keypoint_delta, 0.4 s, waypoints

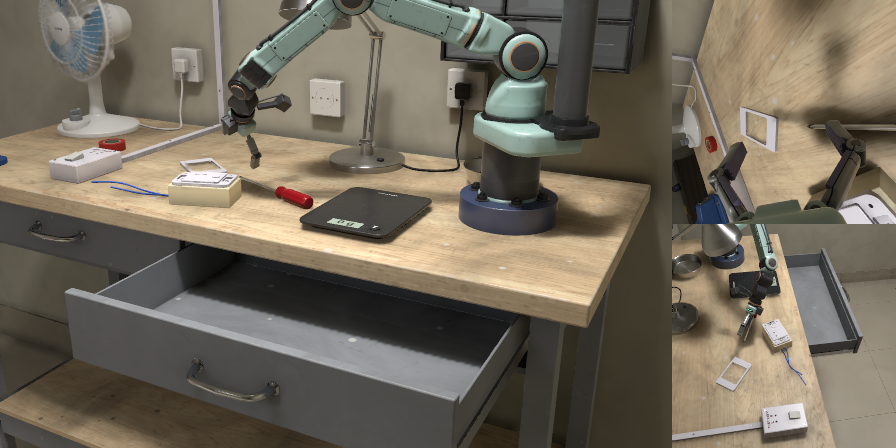R -194 392 1503, -15 77 63, 61 57 -55, 88. Camera 617, 0 35 94, 100 0 0

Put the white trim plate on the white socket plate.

R458541542438498456513429601
